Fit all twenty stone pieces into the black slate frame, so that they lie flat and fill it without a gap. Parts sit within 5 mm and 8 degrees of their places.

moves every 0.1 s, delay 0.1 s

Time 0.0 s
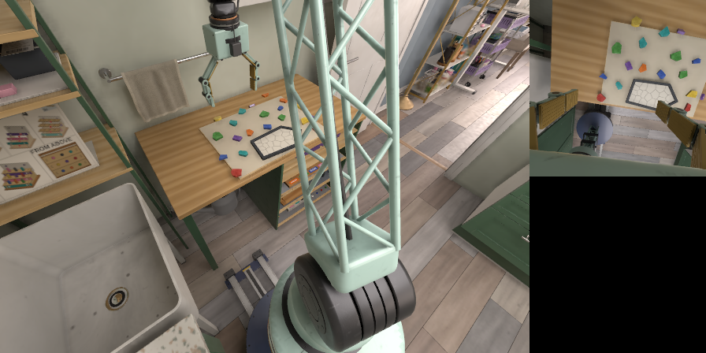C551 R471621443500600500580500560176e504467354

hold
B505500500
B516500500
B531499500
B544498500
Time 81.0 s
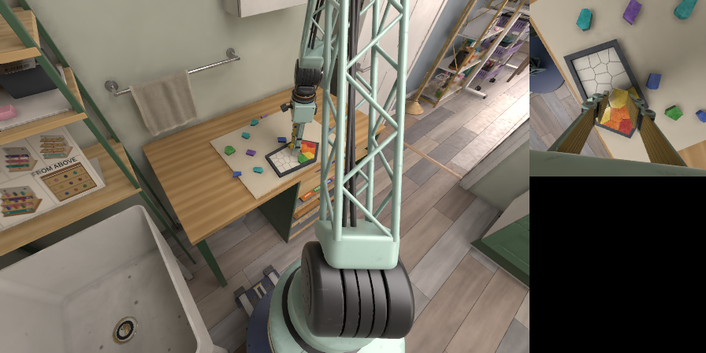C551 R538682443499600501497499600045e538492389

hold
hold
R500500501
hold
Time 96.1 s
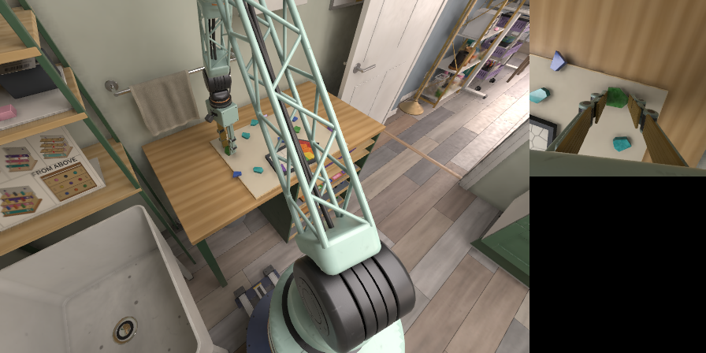C551 R456690448500600500433500574053e482506390

R502480500500502500500
R511477499500514500500
R522483499500528500500
R531489498500539500500
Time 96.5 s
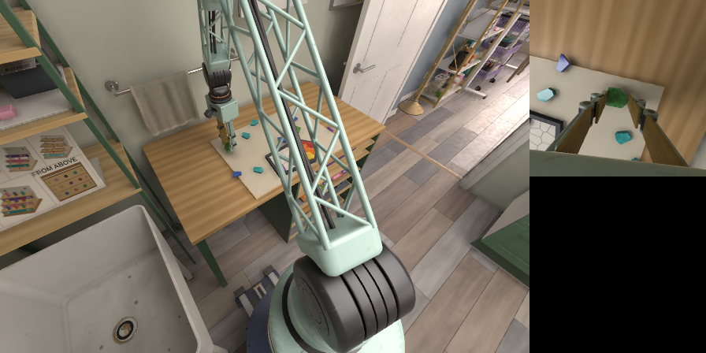C551 R457685448500600500435500576053e484501387

R536491498499545500500
R537495497499547500500
R537497498499547499500
R537498497499547499500
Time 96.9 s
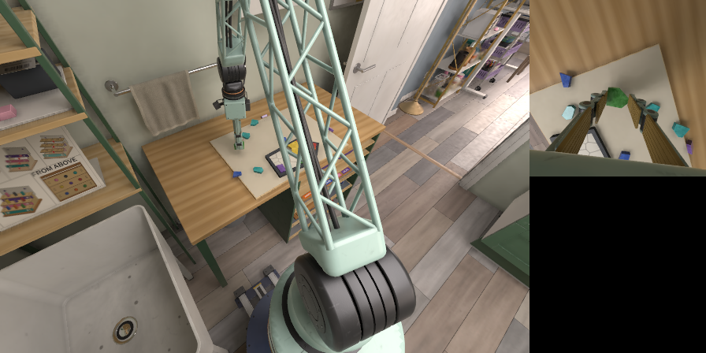C551 R472680447499600500497500600053e494496386

R537500497499547499500
R537499498500547499500
R536499498500547499500
R536499498499547499500
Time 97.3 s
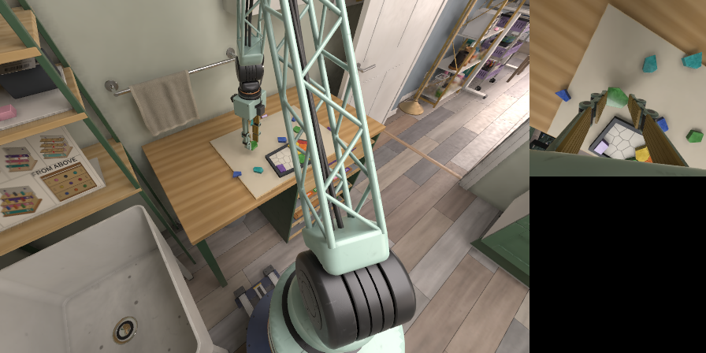C551 R485680446499600500554501584053e504494387

R537500497499547499500
R537501497499547499500
R536501498500547499500
R537502498500547499500
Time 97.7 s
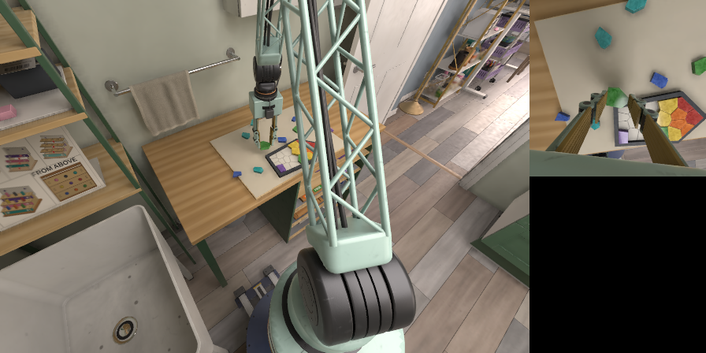C551 R503679445499600500598501521053e514492388

R537501497499547499500
R536502497499546499500
R533503498499543499500
R529504498500537499500
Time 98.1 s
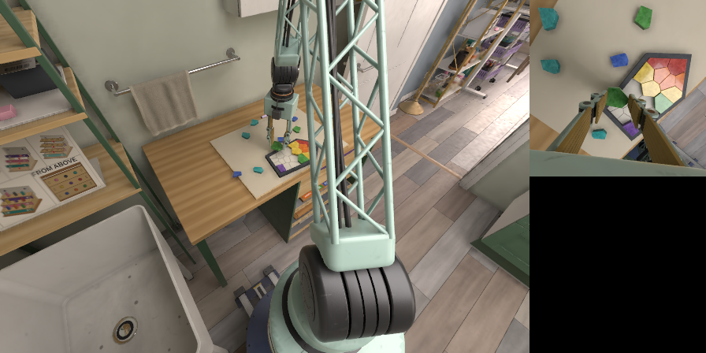C551 R518680444499600500589501454053e524491389

R522504499500528499500
R514504499500518499500
R506506499500508498500
R501506499
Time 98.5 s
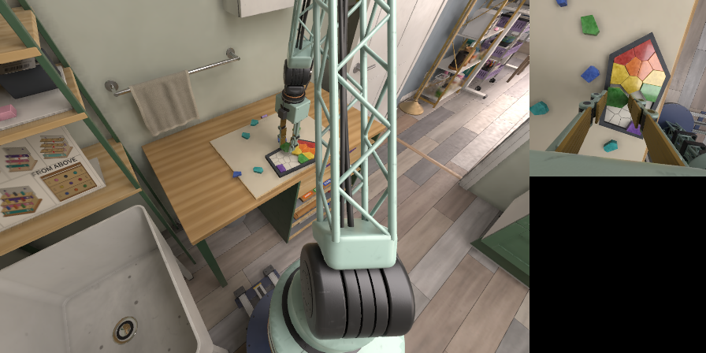C551 R528682443499600500562501421053e531492390

R499503500500500499500
hold
hold
hold
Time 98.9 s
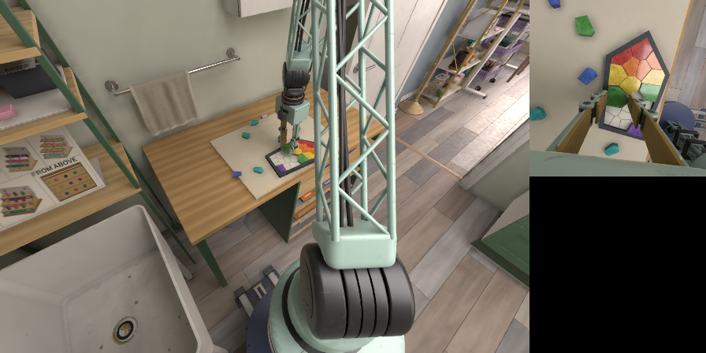C551 R528684443500600500560500420053e530493391

hold
R500504500
R500508500
R500508501
R500505501
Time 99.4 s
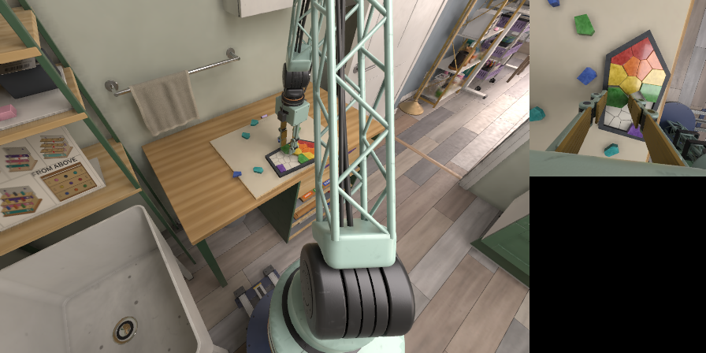C551 R528685443500600500560500420053e530494392

R500502502
R501502503
R501501502
hold
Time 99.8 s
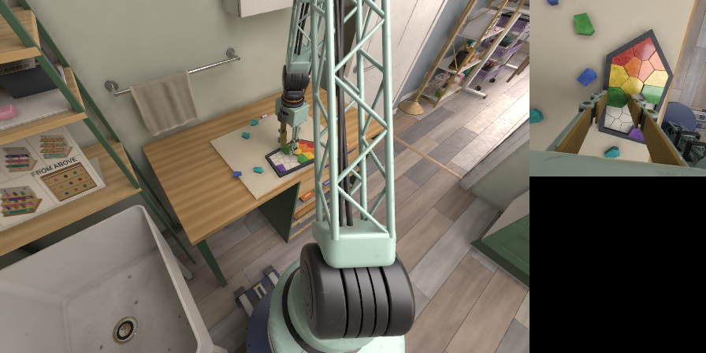C551 R528687444500600500560500420053e530496393

hold
hold
R500500500500500500510
R500500500500500500506
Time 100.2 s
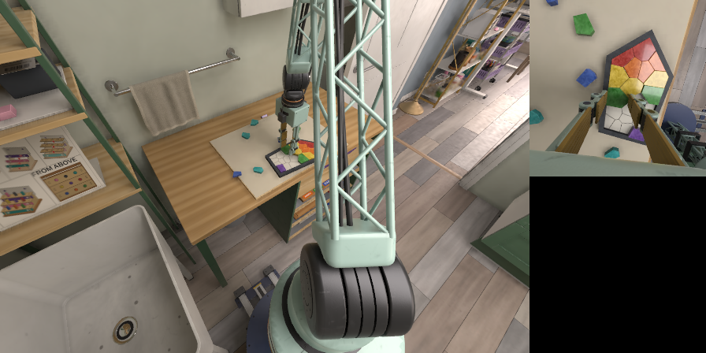C551 R528687444500600500560500420053e530496393

hold
hold
hold
hold
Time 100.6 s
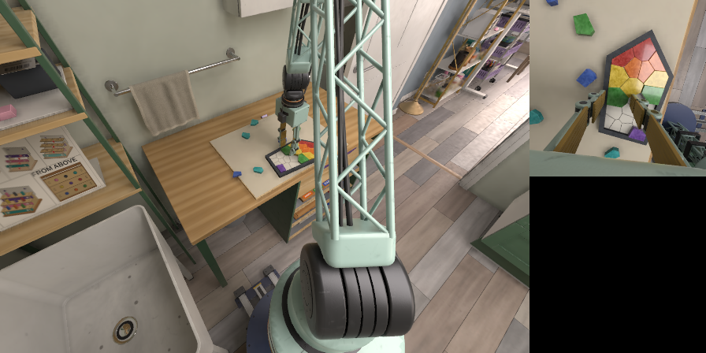C551 R528687444500600500560500420063e530496393

hold
hold
hold
R500492500
R499485502500497500496
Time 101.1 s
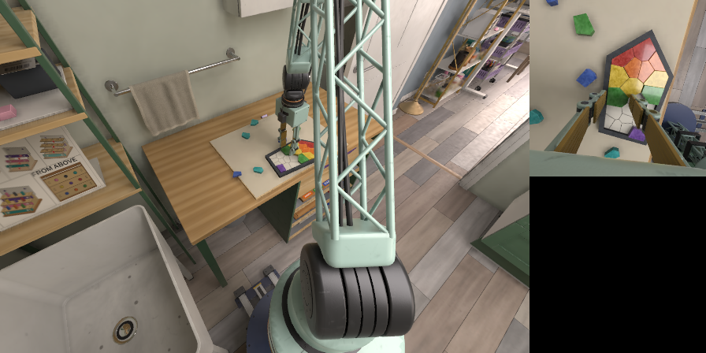C551 R528687444500600500560500420059e530496393

R497484511500486500500
R495490521500473500500
R494494530500463500500
R493496532500459500500
